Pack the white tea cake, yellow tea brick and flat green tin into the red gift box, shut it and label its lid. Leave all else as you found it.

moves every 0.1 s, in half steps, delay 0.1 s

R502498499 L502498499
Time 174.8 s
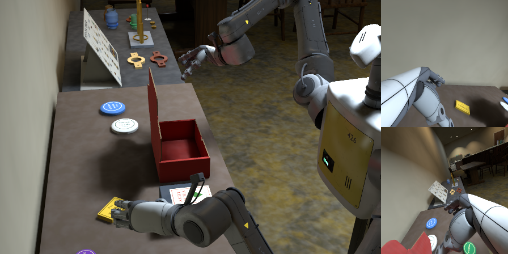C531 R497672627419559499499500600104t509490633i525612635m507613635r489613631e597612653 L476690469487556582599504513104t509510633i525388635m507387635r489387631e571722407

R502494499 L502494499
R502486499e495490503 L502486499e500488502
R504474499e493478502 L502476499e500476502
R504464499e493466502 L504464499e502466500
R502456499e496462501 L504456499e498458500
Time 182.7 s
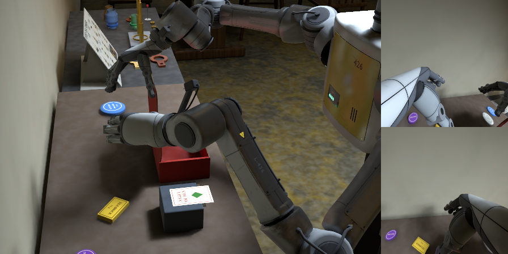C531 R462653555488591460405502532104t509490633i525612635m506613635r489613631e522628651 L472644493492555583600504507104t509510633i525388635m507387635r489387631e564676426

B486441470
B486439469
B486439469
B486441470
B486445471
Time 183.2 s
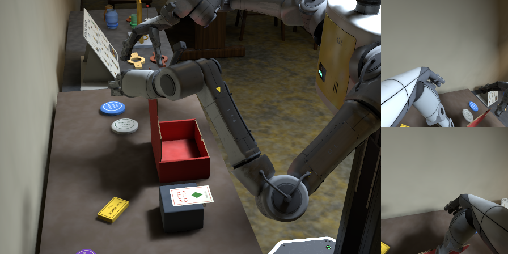C531 R466653610483591461410502543104t509490633i525612635m506613635r489613631e537628697 L470644546502556583600503495104t509510633i525388635m507387635r489387631e553676469

B488451474
B491460479
B494470485
B496482491
hold
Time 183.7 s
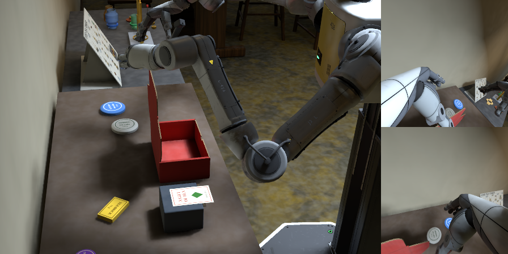C531 R472653641480590462413502549104t509490633i525612635m506613635r489613631e548628721 L471644578508556583599504489104t509510633i525388635m507387635r489387631e549676493

hold
hold
hold
hold
hold
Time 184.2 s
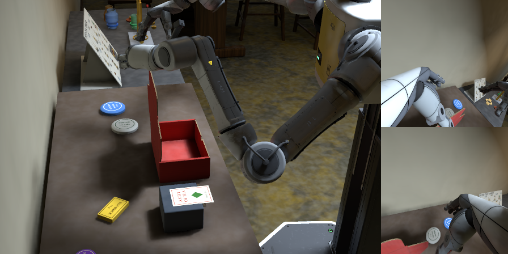C531 R473653641480591463413502550104t509490633i525612635m506613635r489613631e549628723 L471644578508556583599504488104t509510633i525388635m507387635r489387631e548676495

hold
hold
hold
Li499500500m500502500
Li497500500m499521498r499511501
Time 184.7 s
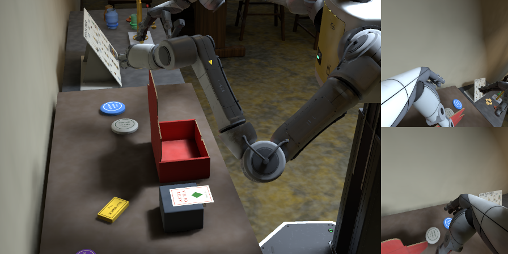C531 R473653641480591462413502550104t509490633i525612635m506613635r489613631e549628723 L471644578508556583599504488104t509510633i525388635m507388635r489387631e548676495

Li494500500m498547484r499545493
Li493500500m500557458r500563468
Lm501540455r501552444
Lm502516469r502523451
Lm501504488
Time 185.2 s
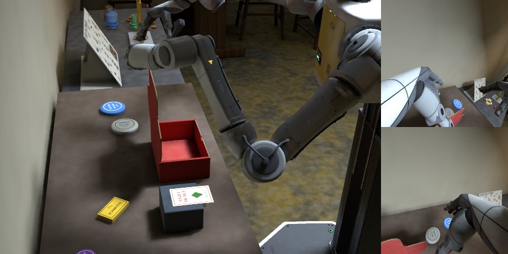C531 R473653641480591462413502549104t509490633i525612635m506613635r489613631e549628723 L471644578508556583599504488074t509510633i517389635m506452591r489456587e548676495

Lm500501493r500499492
Lm500500495
Ri499500500m500498500
Ri497500500m499479498r499489501
Ri494500500m499453484r499455493
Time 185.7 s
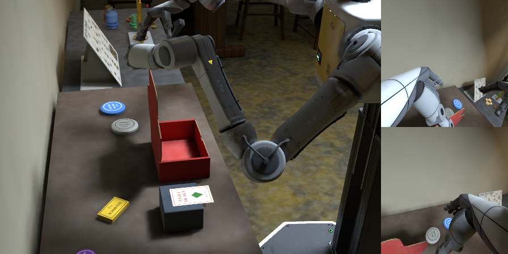C531 R473653641480591462413502550104t509490633i524612635m506611635r489613631e549628723 L471644578508556583599504488073t509510633i517389635m507453581r489456572e548676495

Ri493500500m500443458r500437468
Rm501460455r501448444
Rm501484469r502477451
Rm501496488
Rm500499493r500501492
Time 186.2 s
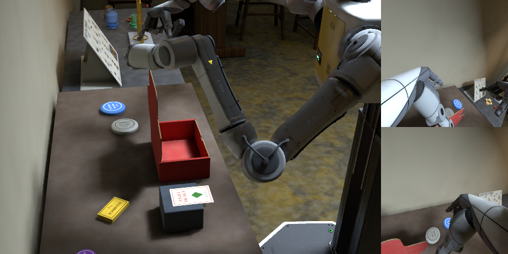C531 R473653641480591462413502550073t509490633i517611635m506547586r489543576e549628723 L471644578508556583599504488073t509510633i517389635m507453581r489456572e548676495

Rm500500495 Lt500498501i499501500
R500506500500498500500 L504502491t501494501i500504501
R496518501500496500500 L505508479496502501500i500504500
R485538502500492500500 L505520456491504502500t501497500
R476562504500488500500 L503534431487506503500
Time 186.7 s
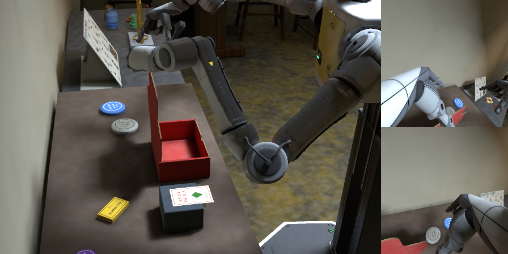C531 R471658642482591462411502546073t509490633i517611635m506547581r489544572e550631724 L472646573508558581599504487063t510504635i517398637m507453581r489456572e550676491

R470578505502484500500 L499548417483508504500
R466588506501482502500 L491556415481510503500t500499499
R465592509500482502500e505544495 L482562417481510503500t500499500i500492498
R465592509500482500500 L476566424481508503500t500490501i500502500m500500498r500500498
R465592509500482502500 L472570431483508504500t500498500i499494498m500500499r501500500
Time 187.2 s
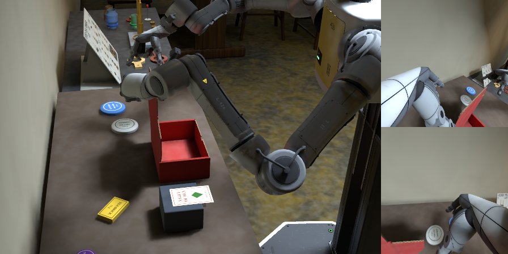C531 R462679644488591460406502533073t509490633i517611635m506547581r489544572e551641723 L469661552512570570598504479063t510503634i517396637m507453580r489456571e557674481

R465592509500482502500 L469576434483508504500t500499500i499498499
R463592507500482502500 L466578440483508504500i500494498m500500501r500500501
R463592507501482502500e488536474 L464580445483508504500
R465592509501482502500 L463584449483506504500
R465590509500484500500 L465584452483506504500
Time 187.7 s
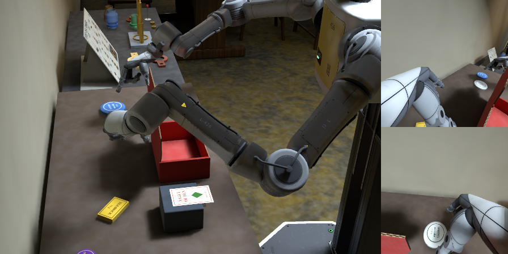C531 R451708646496591459401501513073t509490633i517611635m506547581r489544572e550653718 L458686533515582556595503470058t510501634i517399637m507453580r489456571e557673479

R465588508500484500500 L466586454484506504500t500497500i500494498
R467582506501484502500 L468588457486506505500t500485501i500507501m500500498r500500498
R474564506501488502500 L472592458484504504500t500501500i500492498m500499500r500501500
R483540504500492502500 L471590460484504504500i499493498m500500501
R493520502 L475588463487504503500m500500501r500500501
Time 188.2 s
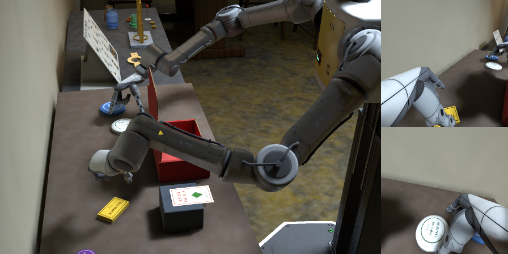C531 R443728647501591459400502500073t509490633i517611635m506547581r489544572e545659709 L449712520516589543593501463057t511498634i516397637m507453580r489457571e552672485

R500506502 L478586465489504503500
L482570475491504504500
L490546483493502502500
L496522491494500500500t500498500i500495499
L500506498t500485501i500508501m500500498r500500498
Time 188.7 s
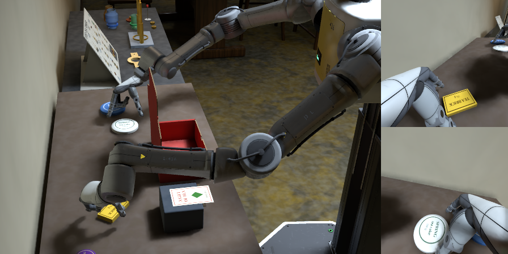C531 R442729648501591459400501500073t509490633i517611635m506547581r489544572e544660708 L444729513516591537592500461059t510501634i516399637m507453580r489457571e545670493

Lt501472500i501522502m500500496r500500497
L504496501500500502500t502469498i502529501r500500497
Lt498514499i500487497m500500502r500500502
Lt496525499i499479496
Lt501496499i499508497
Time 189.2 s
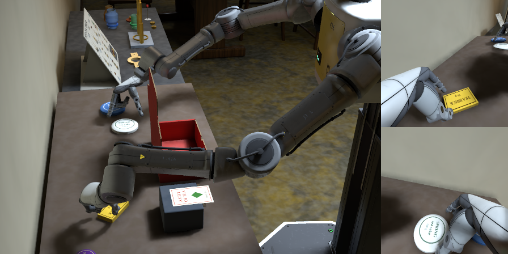C531 R442729648501591459400501500073t509490633i517611635m506547581r489544572e544660708 L444729513516592536592500460039t513485635i517408638m507453578r489457570e545670493

Lt503484499i500520498
R502498500 L505494503t502488499i500513499
Lt499503500i500497500
R504498501 Lt499508500i500492500
Lt498510500i500490500
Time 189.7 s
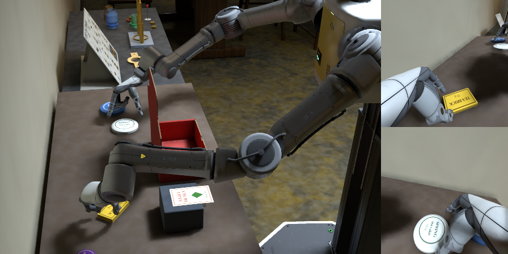C531 R442729648501591459400501500073t509490633i517611635m506547581r489544572e544660708 L444729514516592536592500461030t513481634i516417636m507453580r489457572e545671493

L504496501t498510500i500489500
Lt498511500i500489500
Lt498511500i500489500
Lt499508500i500492500
hold
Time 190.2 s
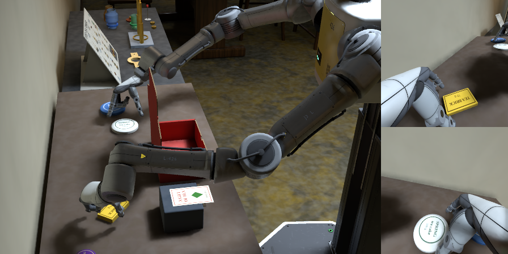C531 R442729648501591459400501500073t509490633i517611635m506547581r489544572e545660708 L444729514516592536592500461055t511498634i516400636m507453580r489457572e545671493

R502500499
R503506495
R505514487e491504485
R504522476502498500500e489512477
R504526470e490524468
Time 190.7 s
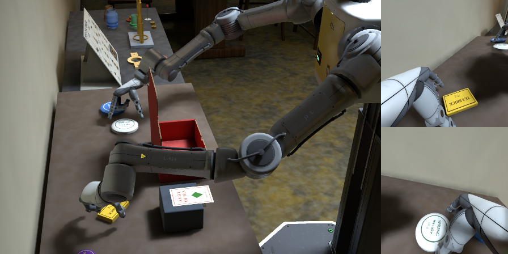C531 R443731646501591459400501500073t509490633i517611635m506547581r489544572e544660707 L444729514516592536592500461059t510500634i516397636m507453580r489457572e545671493

R506522470500500500500e494520474
R503510480e493512480
hold
R503498497
R504498499
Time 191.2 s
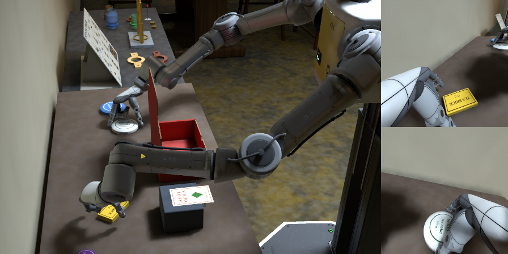C531 R443736640501591460400501500073t509490633i517611635m506547581r489544572e543664703 L444729514516592536592500461059t510500634i516397636m507453580r489457572e545671493

hold
Rt501504501i500498501
Rt501507501i499495501
hold
Rt501504500i500501500
Rt500503501i501496501m500500499
